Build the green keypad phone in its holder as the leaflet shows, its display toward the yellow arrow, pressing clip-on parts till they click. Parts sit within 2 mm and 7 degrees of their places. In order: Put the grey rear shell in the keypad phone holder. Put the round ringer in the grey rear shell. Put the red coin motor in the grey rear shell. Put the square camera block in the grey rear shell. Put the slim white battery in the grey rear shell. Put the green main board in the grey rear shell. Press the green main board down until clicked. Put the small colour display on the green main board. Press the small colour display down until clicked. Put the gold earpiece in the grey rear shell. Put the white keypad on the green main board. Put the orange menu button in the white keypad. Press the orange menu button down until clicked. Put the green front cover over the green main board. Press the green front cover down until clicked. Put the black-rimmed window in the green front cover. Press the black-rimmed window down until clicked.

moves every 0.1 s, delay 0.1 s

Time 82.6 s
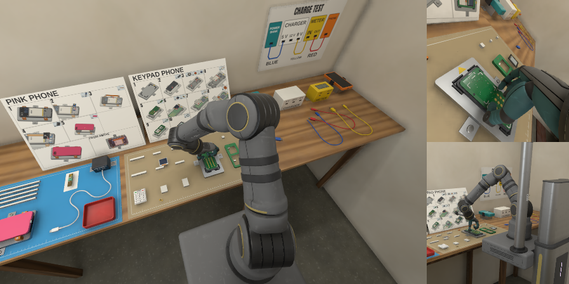C552 R496668356500600501593500536019t514517590i514560591m506536563e521567314

R501505500t500503500i501496499m500500498
R501506500t500499500i500499500m500500499
R501507500t500502499i500497499m500500499
R500508500t500501500i499502501m500500501
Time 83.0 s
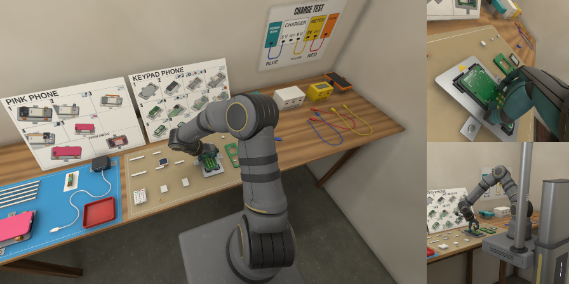C552 R496670356500600501593500536015t514519590i515557591m505536561e521568314

R500510500i499503501
Ri499503502
Ri499503503
R501504500t500499502
R501500500t500498502
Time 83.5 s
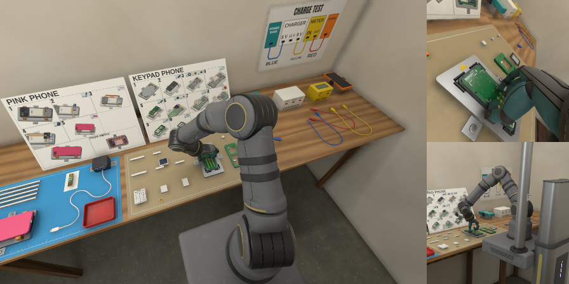C551 R500667369500600501593500536014t514521589i514558589m505536562e524565328

R501493500t501498503i499503504
R501487500i499504503
R501488500t500499501
R501492500t500500499i500500499
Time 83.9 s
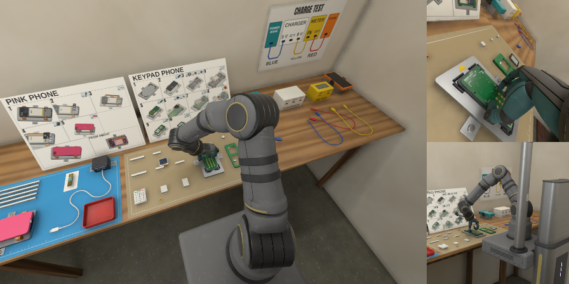C552 R496669356500600501593500536016t514520591i514560593m505536562e521567314

R500497500i500498499
hold
Ri500499499
hold
